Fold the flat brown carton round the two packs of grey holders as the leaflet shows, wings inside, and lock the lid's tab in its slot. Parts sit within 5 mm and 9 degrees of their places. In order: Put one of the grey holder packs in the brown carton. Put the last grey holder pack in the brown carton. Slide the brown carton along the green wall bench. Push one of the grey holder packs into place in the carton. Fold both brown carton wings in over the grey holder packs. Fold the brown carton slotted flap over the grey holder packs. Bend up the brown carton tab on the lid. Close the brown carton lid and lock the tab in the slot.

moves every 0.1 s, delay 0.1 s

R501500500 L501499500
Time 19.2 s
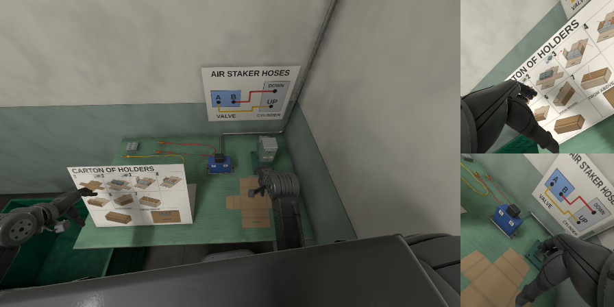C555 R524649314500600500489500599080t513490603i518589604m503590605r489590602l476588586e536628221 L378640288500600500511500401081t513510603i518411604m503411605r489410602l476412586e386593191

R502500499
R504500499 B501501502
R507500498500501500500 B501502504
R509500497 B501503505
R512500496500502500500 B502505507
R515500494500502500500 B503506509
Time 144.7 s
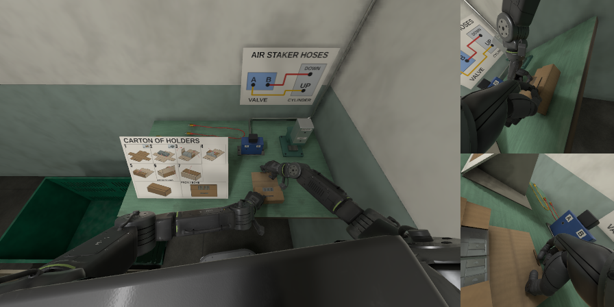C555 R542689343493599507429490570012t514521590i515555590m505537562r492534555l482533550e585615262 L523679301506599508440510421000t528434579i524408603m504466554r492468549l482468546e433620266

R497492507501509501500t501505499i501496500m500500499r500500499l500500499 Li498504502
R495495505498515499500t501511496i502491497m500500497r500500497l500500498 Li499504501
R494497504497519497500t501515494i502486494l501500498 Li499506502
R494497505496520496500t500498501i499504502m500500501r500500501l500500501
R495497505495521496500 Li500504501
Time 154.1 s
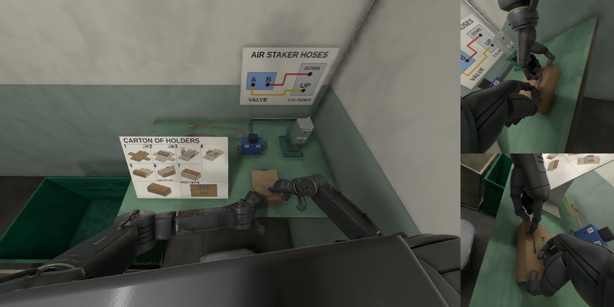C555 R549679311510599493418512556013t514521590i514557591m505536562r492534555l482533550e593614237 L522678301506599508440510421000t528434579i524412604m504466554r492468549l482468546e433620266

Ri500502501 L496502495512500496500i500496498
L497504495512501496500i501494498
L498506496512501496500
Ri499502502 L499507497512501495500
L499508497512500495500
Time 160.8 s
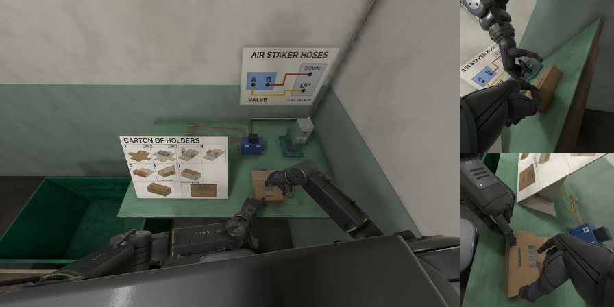C555 R544671317518597485425524561043t513501603i513577603m505536562r492534555l482533550e591616246 L522682300517592535442538428000t528434579i524407602m504466554r492468549l482468546e431625255

R510499536502502502500t501510490i501491491
R510500537502502502500t501510495i501490497
R511500537502502502500t501510498
R511500536502502502500t500504500
R511501536503502502500t500501500i500496500
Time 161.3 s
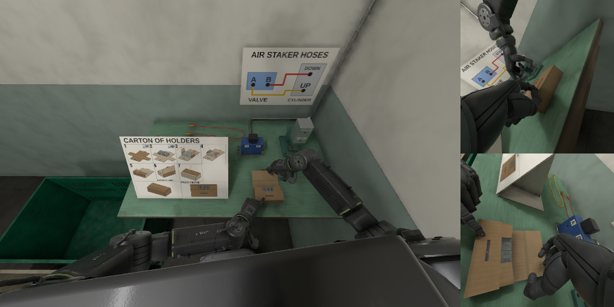C555 R549672332515598486426520564019t514518591i514561592m505536562r492534555l482533550e588616255 L522682300517592535442538428000t528434579i524407602m504466554r492468549l482468546e431625255

R510502537503502502500 Li500508502
R510505536503502502500t500501500
R507513528503502502500t500500499i500499499
R505522518503502502500t500503499i500496499m500500499r500500499l500500499 Li499510502
R502529507503502502500t500501500i500500499m500500501r499500500l501500500
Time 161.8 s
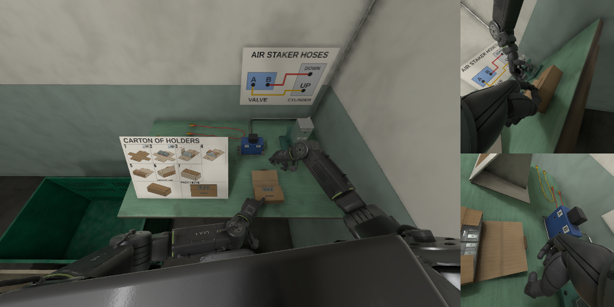C555 R553675346511599489427516566016t514518590i514558591m505536562r492534555l482533550e584615265 L522683299517592535442538428000t528434579i524407602m504466554r492468549l482468546e431625254

R501531501502502501500t500503500i500498500m499500500r500500499
R499528498502502501500t501501500i500502500m500500501r500500501 Li500510503
R499523496i500502501 Li500509503
R499515492
R500508488 Li500510503
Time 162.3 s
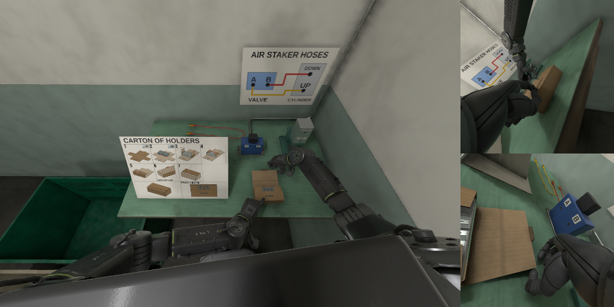C555 R553686346509599491428513568014t514521590i514558591m505536563r492534556l483533550e579617267 L522683299516592535442538428000t528434579i524408601m504466554r492468549l482468546e431625254

R500499487
R500493487 Li500511504
R500485487e508501485 L499504499
R500479486 L498505499i499511504
R500473483
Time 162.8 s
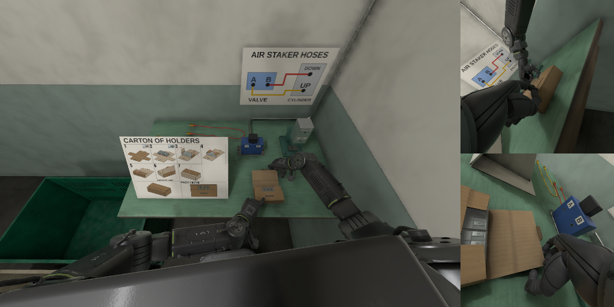C555 R553685342509599492428512569014t515521590i514559592m505536563r492534556l483533550e581618262 L522683300517592535442538428000t528434579i524407602m504466554r492468549l482468546e431625254

R501469479
R501469474500497501500
R501472470500494501500i500499499
R501478466500491500500i500498499 Li500512503
R501483464499489500500 L499504500
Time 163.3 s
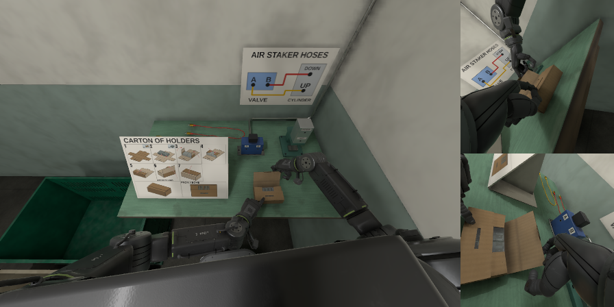C555 R554672331509599493425512565014t515521590i514559592m505536563r492534556l483533550e590615251 L522683300517592535442538428000t528434579i524407602m504466554r492468549l482468546e431625254

R502489465499487500500i500498499
R502494468499486501500i500498499 Li500513504
R502501473499487500500
R501506478500489500500
R500511483500493500500 L499503499
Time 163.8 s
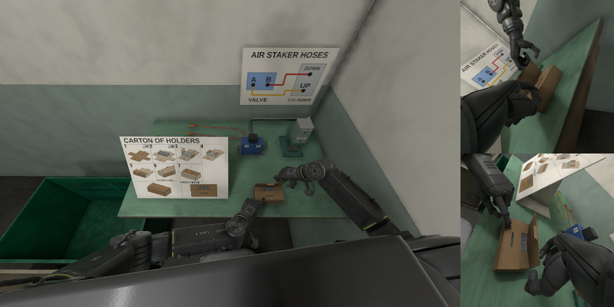C555 R555670320511599494415512552014t515521590i514558591m505536563r492534556l483533550e597611245 L522683300517592535443538428000t528434579i524407602m504466554r492468549l482468546e431625255

R500515488 L499502499
R500516496 Li499513504
R500515502
R499513506
R499510507i499501501
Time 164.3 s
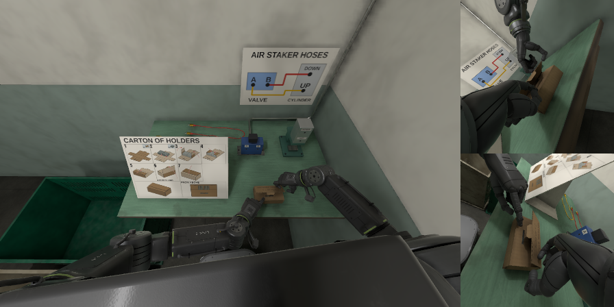C555 R555676317510599494413512548013t515521590i515556590m505536563r492534556l483533550e596612244 L522682300517592535442538428000t528434579i524408602m504466554r492468549l482468546e431625255

R499507506i499501502 Li500512503
Ri499502502
hold
Ri499503503
Ri499504503 Li499511503
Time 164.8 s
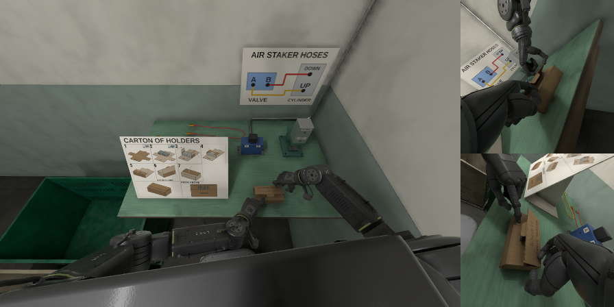C555 R555677319510599494413512548013t515521590i515556590m505536563r492534556l483533550e595613245 L522682300517592535442538428000t528434579i524409602m504466554r492468549l482468546e431625255

hold
Ri499505503
hold
Li500510502
R500502499i499505502 L498504498
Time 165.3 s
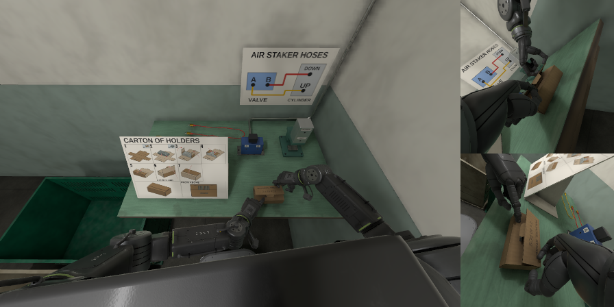C555 R555677319510599495413512548013t515521590i514557591m505536563r492534556l483533550e595613245 L522682300517592535442538428000t528434579i524409602m504466554r492468549l482468546e431625255

R500503499
Ri499505502 L498503497i499511503
Ri499505502
R499502501 L499503497
R499502502
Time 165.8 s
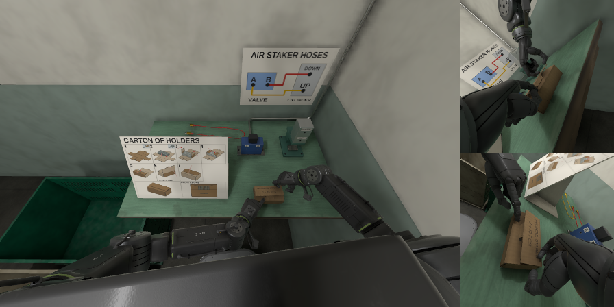C555 R555678319510599495413512548014t515521590i514558592m505536563r492534556l483533550e595613245 L522682299517592535442538428000t528434579i525409602m504466554r492468549l482468546e431625255

R499501503
R499501502
hold
hold
Li499511504
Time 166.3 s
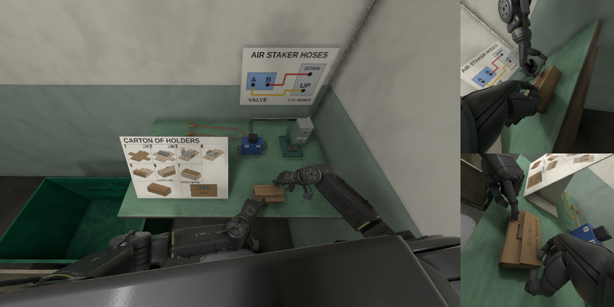C555 R555678320510599495413512548014t515521590i514559592m505536563r492534556l483533550e594613246 L522682299517592535442538428000t528434579i524409602m504466554r492468549l482468546e431625254

hold
Li499509503
Ri499503502
R498501500 L498504501
L498504502i499508503
hold
R499501499 L498504502
Li500508502
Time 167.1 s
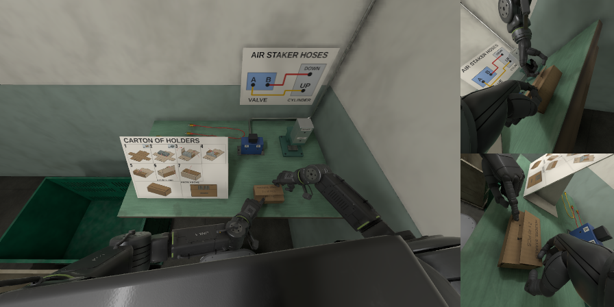C555 R555678320510599495413512548014t515521590i514558592m505536563r492534556l483533550e594613246 L522683299517592535442538428000t528434579i524407602m504466554r492468549l482468546e431625254

R499502498
R499502497 L499503501
R499502496 Li500509503
Ri499503501
hold
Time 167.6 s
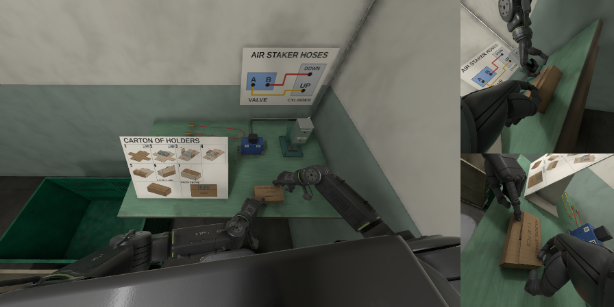C555 R555678319510599495413512548014t515521590i514559592m505536563r492534556l483533550e594613246 L522683300517592535442538428000t528434579i524407602m504466554r492468549l482468546e431625255

Li499509502
hold
hold
R499500496
R499500494 Li500510503
R500500490500501500500
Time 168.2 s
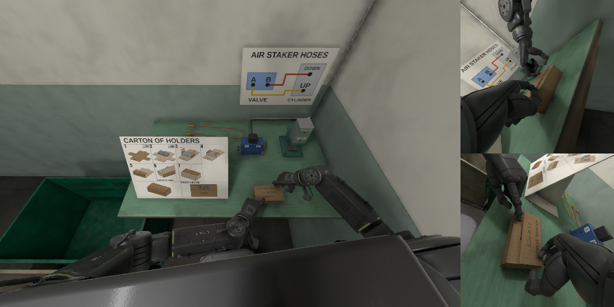C555 R555678319510599495413512548014t515521590i514559592m505536563r492534556l483533550e595613245 L522683300517592535442538428000t528434579i524408602m504466554r492468549l482468546e431625254

R500501487
R500502484i500500501
R500502482 Li499509503
R500504485
R500505489i500499501
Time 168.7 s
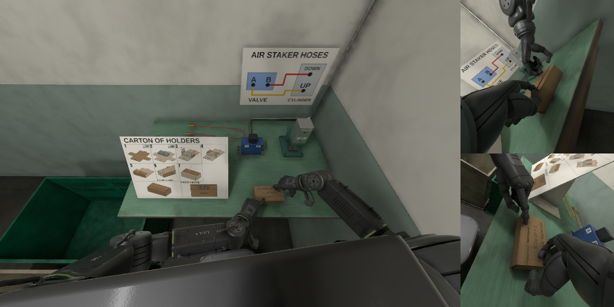C555 R555678314510599495413511549015t515521590i514560592m505536563r492534556l483533550e596612241 L522682300517592535442538428000t528434579i525409602m504466554r492468549l482468546e431625255

R500506493 Li499508503
hold
Li498508503
hold
Li498508502
Li499507502
Ri500500502 Li499507502
hold
R500501497 L499500500e500498506
R500495497 L498495500
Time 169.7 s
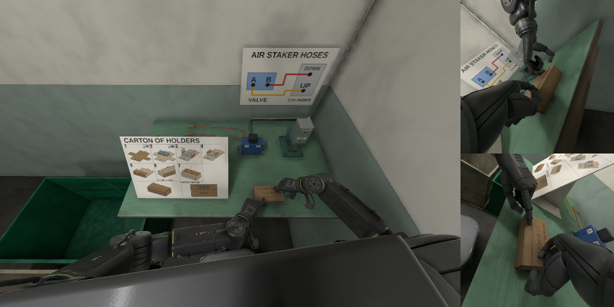C555 R555679312509599495414511549014t515521590i514559591m505536563r492534556l483533550e597612239 L522682300517592535442538428000t528434579i524408602m504466554r492468549l482468546e431625255

R500486499499503499500t499494501i499507502 L498486500
R500475502499511499500t497489501i498514501e502498493 L496477499
R499467507500518499500i499510499 L494469495i499501500
R499464511500522500500t498494500 L490467492i501495498
R499466514500522500500t500497500i500500499 L488468491i501493498
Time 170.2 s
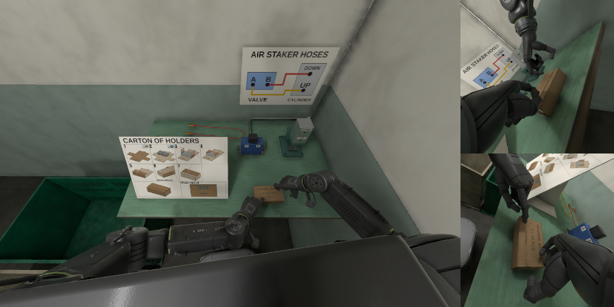C555 R555671313510599493421512559030t512511591i513570592m505536563r492534556l483533550e597611236 L520675299516593534442536427000t528434579i523414604m504466554r492468549l482468546e426623256

R499468517500522500500t501499500 L486471490
R499472519500520500500 L486474490e482494502
R499476517500518500500 L486478490
R499482513501513500500 L489484492
R499489507501508500500 L493491495
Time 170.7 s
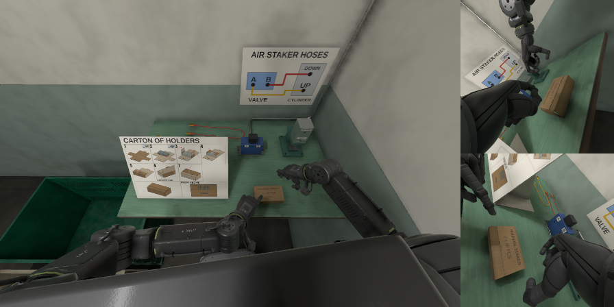C555 R555660319507599490439512578031t513509591i513570592m505536563r492534556l483533550e595613238 L516664295515593534442536427000t528434579i524408602m504466554r492468549l482468546e420621257

hold
hold
hold
hold
hold
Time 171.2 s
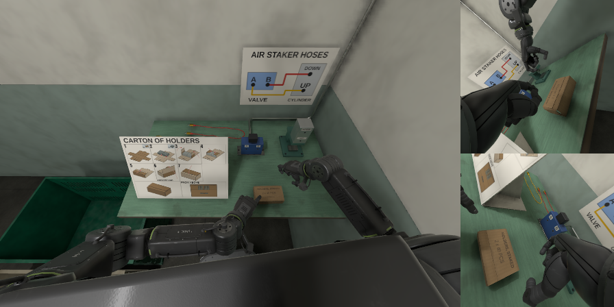C555 R555657321506599490445512583031t513509591i513570592m505536563r492534556l483533550e594614239 L514662294515593534442536427000t528434579i524408602m504466554r492468549l482468546e418621257

hold
hold
hold
hold
hold
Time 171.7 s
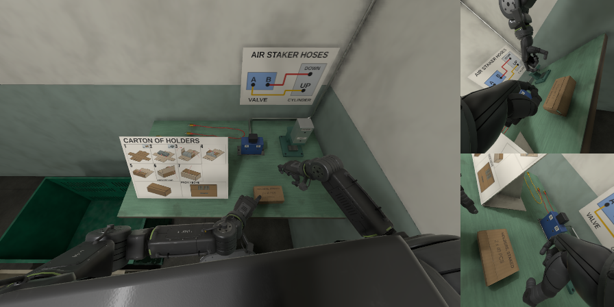C555 R555657321506599490445512583031t513509591i513570592m505536563r492534556l483533550e594614239 L514662294515593534442536427000t528434579i524408602m504466554r492468549l482468546e418621257

done
